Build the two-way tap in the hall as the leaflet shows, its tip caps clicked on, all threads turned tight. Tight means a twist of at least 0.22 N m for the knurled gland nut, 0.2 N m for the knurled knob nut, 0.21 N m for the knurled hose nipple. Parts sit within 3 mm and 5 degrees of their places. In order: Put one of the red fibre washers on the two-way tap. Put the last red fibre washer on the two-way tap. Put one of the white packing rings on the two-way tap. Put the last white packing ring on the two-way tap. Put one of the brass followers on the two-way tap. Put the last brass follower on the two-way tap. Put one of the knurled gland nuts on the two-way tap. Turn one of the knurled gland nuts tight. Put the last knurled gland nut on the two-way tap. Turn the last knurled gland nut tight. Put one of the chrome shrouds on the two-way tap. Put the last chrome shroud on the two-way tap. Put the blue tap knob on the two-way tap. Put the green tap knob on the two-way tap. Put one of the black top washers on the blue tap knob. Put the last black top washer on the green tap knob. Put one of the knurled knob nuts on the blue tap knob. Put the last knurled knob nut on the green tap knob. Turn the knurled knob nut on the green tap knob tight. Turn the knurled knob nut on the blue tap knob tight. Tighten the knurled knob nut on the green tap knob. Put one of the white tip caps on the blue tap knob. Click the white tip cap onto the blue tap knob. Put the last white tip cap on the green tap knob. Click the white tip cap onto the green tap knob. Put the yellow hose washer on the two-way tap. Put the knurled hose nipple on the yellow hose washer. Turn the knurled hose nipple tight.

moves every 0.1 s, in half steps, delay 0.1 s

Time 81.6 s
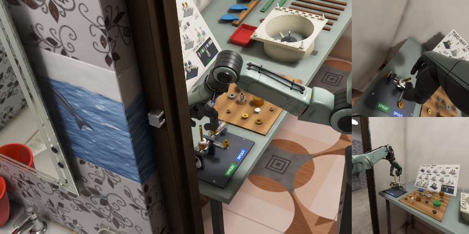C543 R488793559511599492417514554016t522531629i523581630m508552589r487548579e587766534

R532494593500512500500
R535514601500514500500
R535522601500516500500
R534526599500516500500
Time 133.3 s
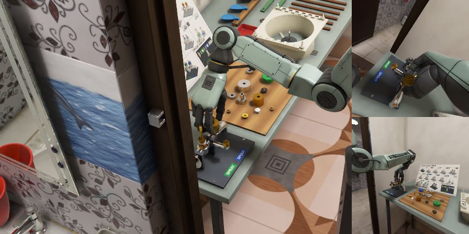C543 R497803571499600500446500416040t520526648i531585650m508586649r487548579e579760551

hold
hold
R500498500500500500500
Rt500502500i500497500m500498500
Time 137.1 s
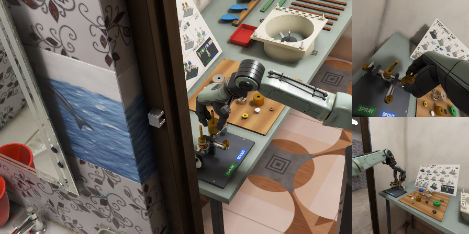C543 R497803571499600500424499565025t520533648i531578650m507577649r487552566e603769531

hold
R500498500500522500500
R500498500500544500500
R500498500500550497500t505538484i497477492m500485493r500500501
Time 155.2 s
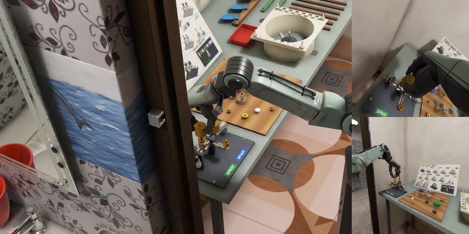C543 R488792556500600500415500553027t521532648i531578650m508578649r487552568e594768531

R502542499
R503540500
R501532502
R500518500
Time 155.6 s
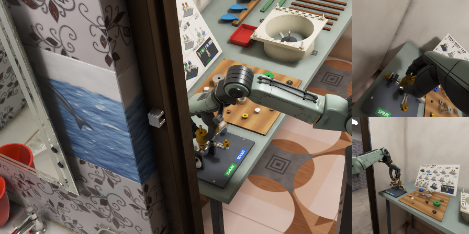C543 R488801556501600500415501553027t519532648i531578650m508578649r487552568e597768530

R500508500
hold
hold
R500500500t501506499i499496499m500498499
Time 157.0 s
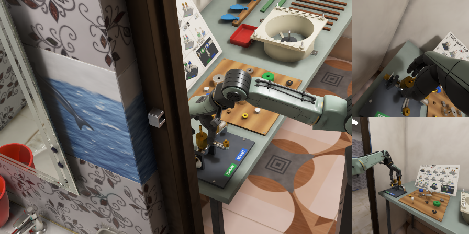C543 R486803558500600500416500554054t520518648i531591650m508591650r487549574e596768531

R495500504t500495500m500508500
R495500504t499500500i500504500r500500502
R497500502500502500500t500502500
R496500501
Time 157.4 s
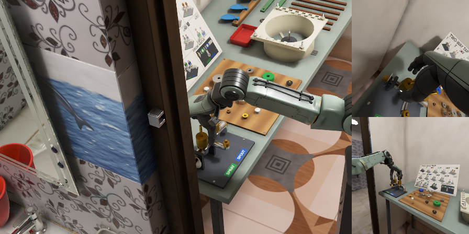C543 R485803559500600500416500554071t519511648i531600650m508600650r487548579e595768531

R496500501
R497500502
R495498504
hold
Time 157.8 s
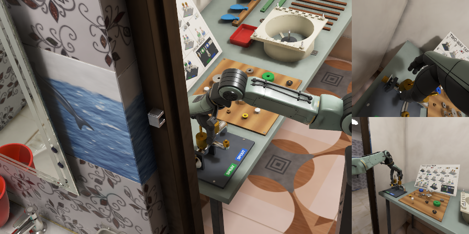C543 R484803559500600500416500555071t520511648i531601650m508600650r487548579e593767531

hold
hold
R473500490t500502500
R447500485
R437498509t501506501
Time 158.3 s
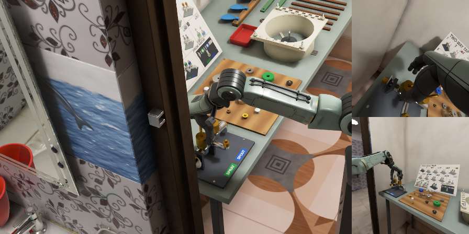C543 R482803558500600500416500555074t519507648i531601650m508600650r487548579e591767531

R445500540t500509501
R485500561t497510500
R531500562
R559498529t498499500
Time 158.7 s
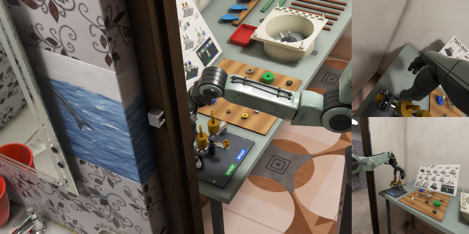C543 R472803564500600500416500555067t521514649i531601650m508600650r487548579e582764534

R565498487t499496500
R543500454t500494500
R511504437t502493500
R472502449t505495500
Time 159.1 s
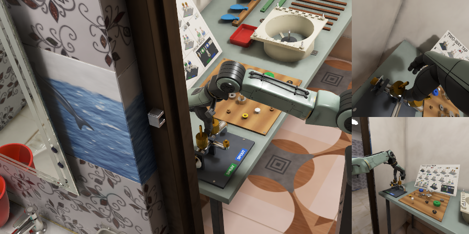C543 R484803563500600500416499555070t514512648i531601650m508601650r487548579e593767532

R443500470t507499500
R436500508t505504500
R445498540t503508501
R487498560t499508500
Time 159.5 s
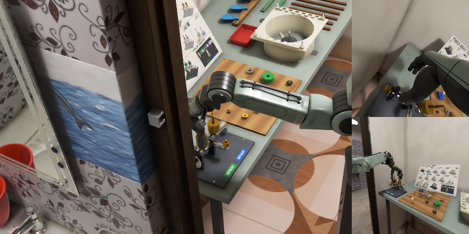C543 R475803558500600500416500555077t523505648i531601650m508601650r487548579e585765532

R530498560t497505500
R559500529t494501500
R566502488t494497500
R546504454t496493500
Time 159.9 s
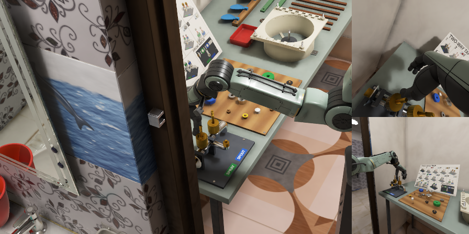C543 R479802568500600500416500555063t519519648i531601650m508601650r487548579e590766534

R512502436t500492500
R472500446t504493500
R445500469t506498501
R436500508t506503501
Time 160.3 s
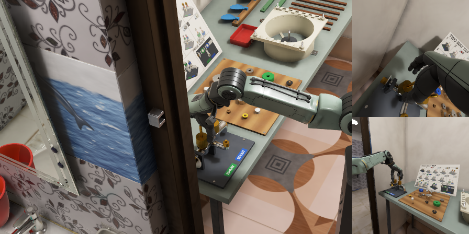C543 R480803558500600500416500554078t516504648i531601650m508601650r487548579e588766531

R445500540t504508501
R485498561t500511501
R528498561t497508500
R559500529t495503499
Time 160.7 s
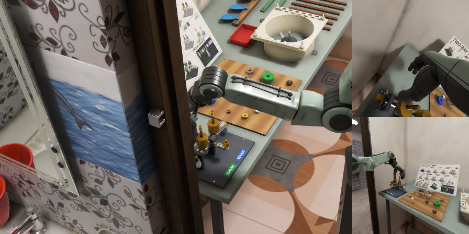C543 R472803564500600500416500555070t525511649i531601650m508601650r487548579e582764534

R568502487t494499499
R546502454t496494500
R512502439t499492500
R472502446t504493501
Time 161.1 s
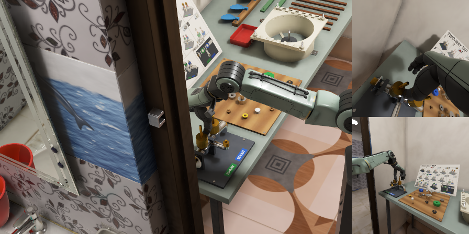C543 R483803565500600500416500555064t514517648i531601650m508601650r487548579e592767533

R443500467t507498501
R435500506t509504501
R443500540t505509501
R485498561t500511500
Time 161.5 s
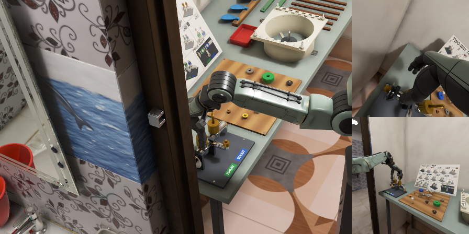C543 R473803559500600500416500555077t523505649i531601650m508601650r487548579e582764533

R531498562t497507500
R559498529t495502500
R565500487t495498500
R543502454t498495500
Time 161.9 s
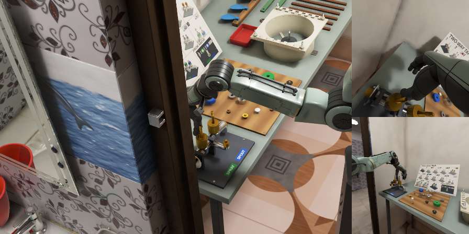C543 R478803569500600500416500555064t521517649i531601650m508601650r487548579e587766535

R516504438t500492500
R501502457t505493500
R495500484t507497500
Rt504499500
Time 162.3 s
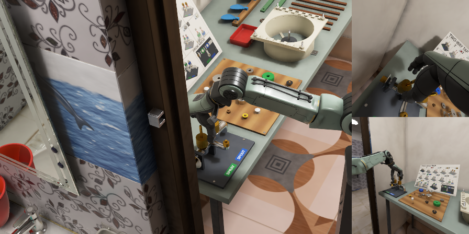C543 R484803559500600500416500555072t518510649i531601650m508601650r487548579e593767531

Rt503501500
R496500498t502502500
R473500487t501503500
R448500484
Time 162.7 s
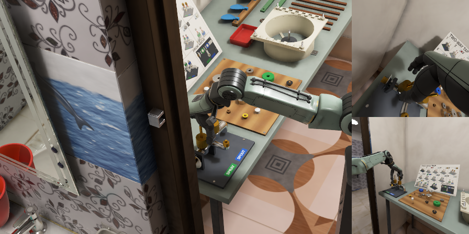C543 R483803559500600500416500555074t521508648i531601650m508601650r487548579e591767531

R440500510t500505500
R448500541t499506500
R488498561t497505500
R532498561t498502500
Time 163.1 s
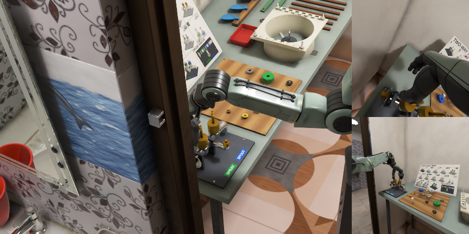C543 R471803563500600500416500555070t521512648i531601650m508601650r487548579e582764534

R559498526t498499500
R565500487t498497500
R543502454t500495500
R512504439t502493501
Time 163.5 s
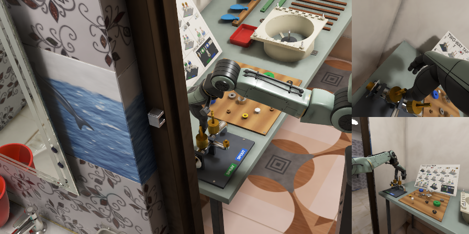C543 R481802568499600500416500555065t517517648i531601650m508601650r487548579e590767534

R477502445t506495501
R459500461t507499501
R489500476t505504500
R531500492t502504500
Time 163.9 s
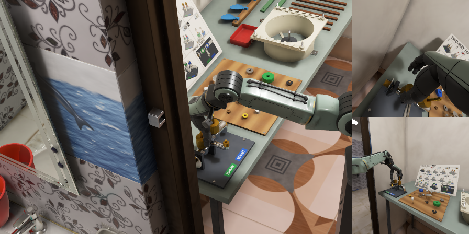C543 R479803556500600500416500555074t520508649i531601650m508601650r487548579e590767531

R551500529t499503500
R541498559
R504500552
R473502525
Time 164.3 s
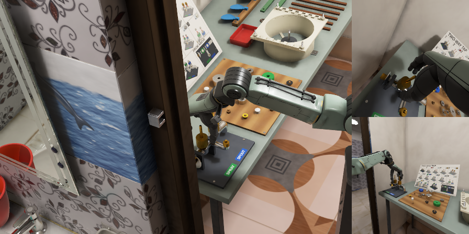C543 R487803562499600500416500555070t520511649i531601650m508601650r487548579e596768531

R472500486
R484498457
R477498452
R465498459t507505500
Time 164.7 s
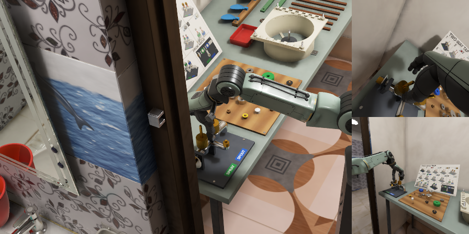C543 R483803561500600500416500554074t514507648i531601650m508601650r487548579e592767532

R490498473t507507500
R528500491t504507500
R547502530t500502500
R541498562t498499500
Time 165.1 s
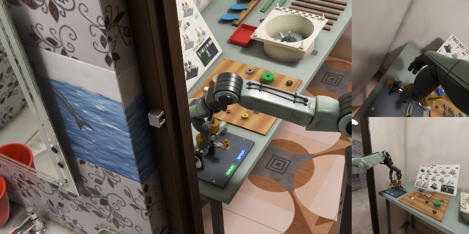C543 R483803556500600500416500554068t522513649i531601650m508601650r487548579e595768531

R508498551
R475502523
R471502484
R482500456
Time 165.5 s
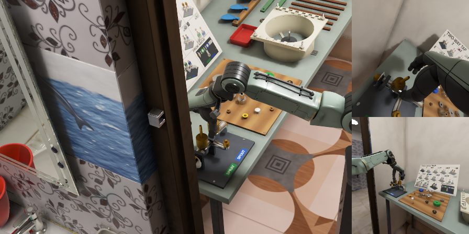C543 R484803565500600500416500555071t518511648i531601650m508601650r487548579e593767532

R476498453
R466498461t508505501
R491498474t507508501
R528502491t504507501
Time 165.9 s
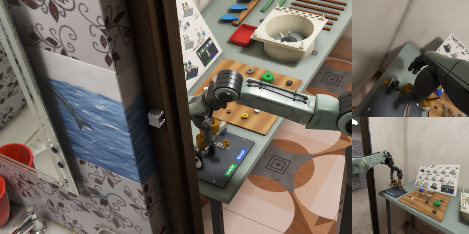C543 R479802556500600500416500554072t520510649i531601650m508601650r487548579e590767531

R546502528t500501500
R541498559t498499500
R508498551
R475500523
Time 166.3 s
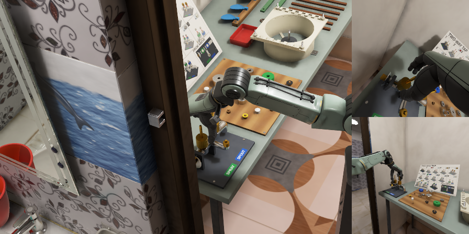C543 R487803563500600500416500555069t521512649i531601650m508601650r487548579e595768532

R470502487
R485500459
R498498464
Rt507504500
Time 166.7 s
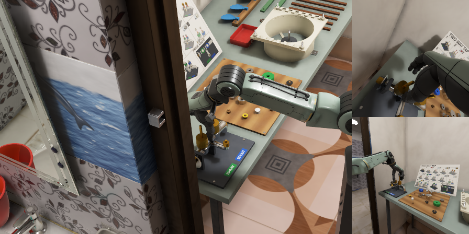C543 R483803560500600500416500554074t515508648i531601650m508601650r487548579e593767531

Rt506505500
hold
Rt502502500i500498500m501499500
R506500495t500502500i500495500m501495500
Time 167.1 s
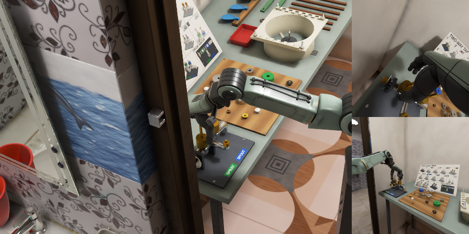C543 R483803559500600500416500554073t520509648i531601650m508601650r487548579e593767531

R513500490500496500500i500492500m500492500
R512500489500472500500i500490500m500490500
R506502491500448500500i500489500m500489500
R504502495500440500500t500514499i500496499m500496499r500500499
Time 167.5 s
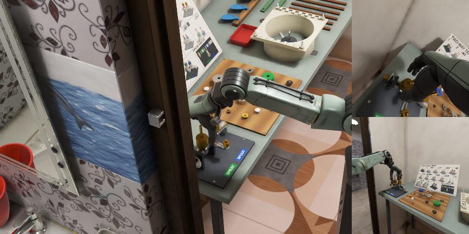C543 R485803558500600500411500546063t520510648i531592650m508592650r487548579e595768531

R505500496500438500500t500502500i500499500m500500501r500500501
R506498495498436501500t500502500i500499500m500499500r500500501
R508500497497436500500t500502500m500497500
R507500500499438498500t500508500i500498500m500497500
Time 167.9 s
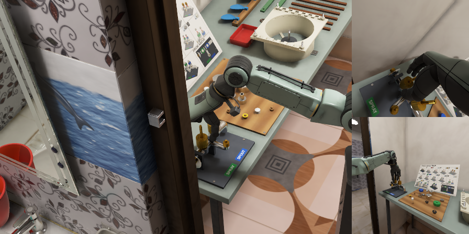C543 R486803556500600500400500494052t520516648i531587650m508587650r487548580e594767535

R506500501500438500500t500506500
R504500502500438500500t500505500
R504500502499438498500t500504500
R503500500499436498500t500504500
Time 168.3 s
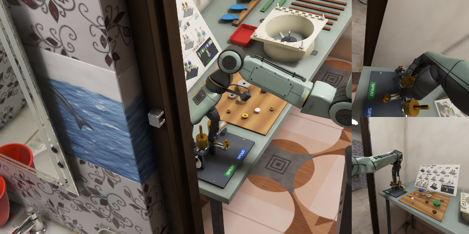C543 R487803556499600501412500453044t520523648i531585650m508585650r487548580e588766539

R501500502499436498500t501514498i499492499m500493498r500500498
R500500503499438498500t499500500i500499500m500501500r500500499
R500498500499438498500t499498500i500502500m500502500
R500498500500438500500t499496501r500500501
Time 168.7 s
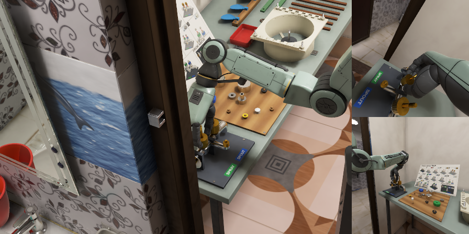C543 R488803557500600500449500414035t520529648i530582650m508583649r487548579e573759548

R499500498500442500500
R500500500500464497500
R500498500
R500498500500500500500
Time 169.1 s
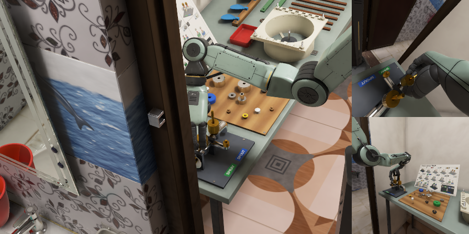C543 R488803557500600500481500402040t519527649i530585650m508585649r487548580e566754551

hold
Rt500503500i500499500m500499500
R500502500t500506500i500496500m500496500
R501502502500502500500
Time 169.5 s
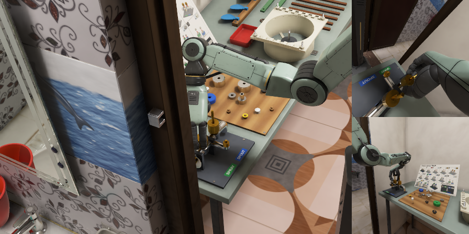C543 R488803557500600500481500402037t519528649i530585650m508585649r487548580e565754551

Rt500505500i500496500m500496500
R502500499500502500500t500499500i500496500m500496500
Rt501507498i500497499m500497499
R500500500500506500500t503527492i499489497m499489496r500500497
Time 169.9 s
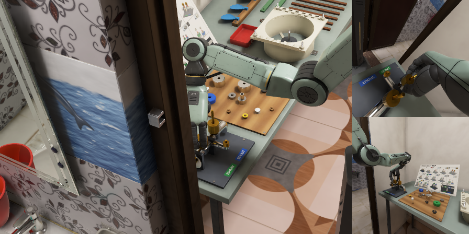C543 R488803557500600500480500402030t519531649i531581650m508581650r487548580e566755551

R501500502500520500500t505544482i498481494m499481492r500500496
R500498500500536500500t506548478i497478492m499478490
R502498499500554500500i496476492m499477490r500500497
R500498497500566500500t507547478r500500497
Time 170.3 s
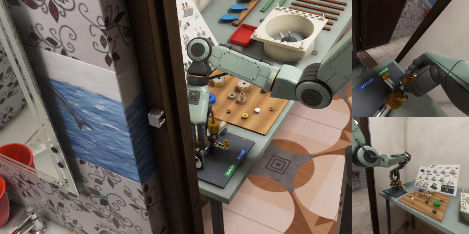C543 R488803557500600500465500406025t519535648i531579649m508580649r487548576e570757549

R500498497501570502500i496475491r500500497
R500498497501570502500t507547477r500501497
R499498498501570502500r500501497
R499498498501570502500
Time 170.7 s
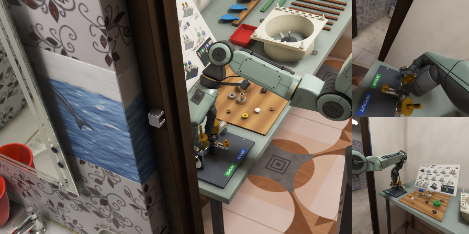C543 R488803557501600500418500442025t519535648i530579650m507579649r487549572e587765540

R499498498501570502500r500501497
R499498498501568502500
R499498498501566502500
R499498498500564500500t506547477r500502499
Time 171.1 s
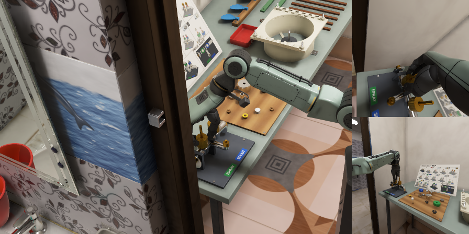C543 R488803556500600500401500485025t519535648i530579650m507579649r487550569e595767535

R497498500500558500500
R498498501503552500500
R498498501503536500500
R498498501501516502500
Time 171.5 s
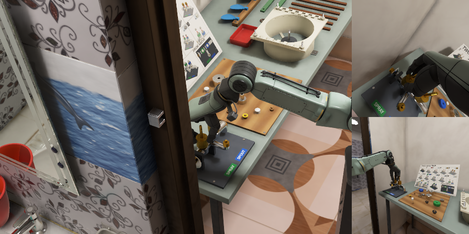C543 R488803556500600500405500530025t519535648i530580650m507579649r487552568e599768531

R498498501500504500500
hold
hold
R498498501502512499500
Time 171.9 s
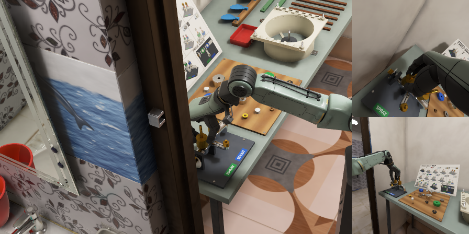C543 R488803556500600500407500537025t519535648i530579650m507579649r487552568e599768531

R498498501500534500500
R498498501500548500500
R498498501502550499500
R498498501502550499500
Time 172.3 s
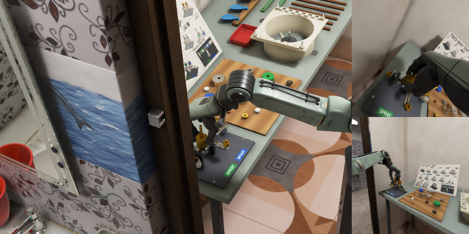C543 R488803556500600499421500561025t519535648i530579650m507579649r487552568e597768529

R498498501502552499500
R500498503502538499500
R500498503502516499500
hold
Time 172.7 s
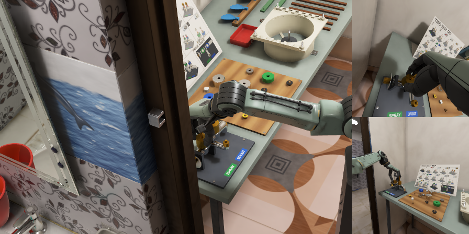C543 R488803556499600500443500582025t519535648i530579650m507579649r487552568e593767528

hold
R500498503499524498500
R500498503499548498500
R500498503502556499500
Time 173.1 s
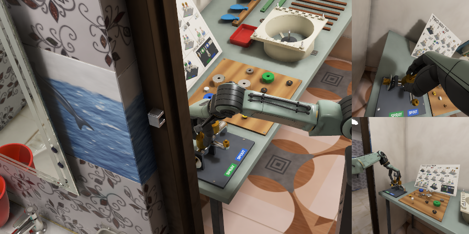C543 R488803556499600499454500589025t519535648i530579650m507579649r487552568e588766528

R500498503502556499500
R500498503500556497500
R500498503500552497500
R500498503500532497500
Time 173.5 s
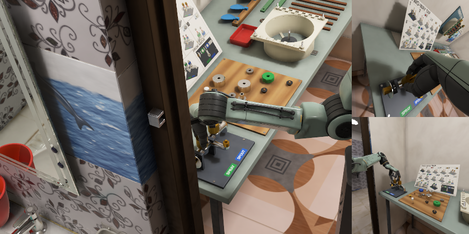C543 R488803556499600500490500600025t519535648i530579650m507579649r487552568e580764527

R501496502500512497500
R502496503
hold
R502498503500500500500t504536485i498481494m500482492
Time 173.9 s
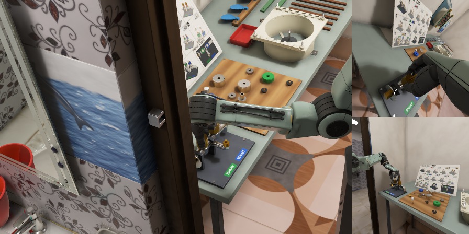C543 R488803556500600500505500600025t519535648i530579650m507579649r487552568e575762526

Rt501513497i499493499m500494498
R502498503499498498500t500499500i500501500m500501500
hold
R501498502502498499500i500501500m500501500
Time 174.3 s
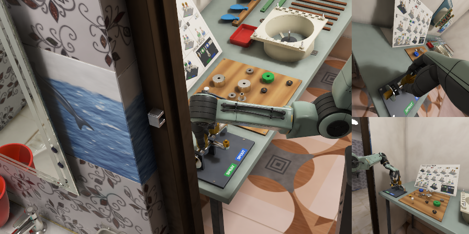C543 R488803556500600500504500600030t519532649i531581650m507580650r487552568e576762527

R500498500502496499500t500501500i500501500m500501500
R500500500500494500500t500499499i500503500m500503500
R503500500500478500500t500494499i500506500m500507500r500498503
R503500500500458500500r500497507
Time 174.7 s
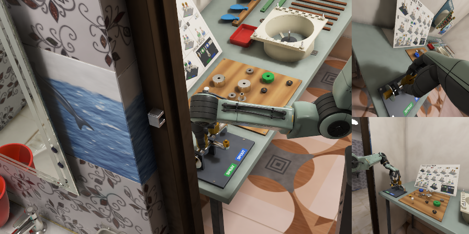C543 R488803556500600500499500600033t519531648i531583650m507583650r487552568e576762527

R503500500500438500500t500496500i500502500m501502500r500497508
R503500500500424500500t500500501i500499500m501498500r500499507
R502500499498424501500r500500505
R500500500498428501500m500499500r500500503
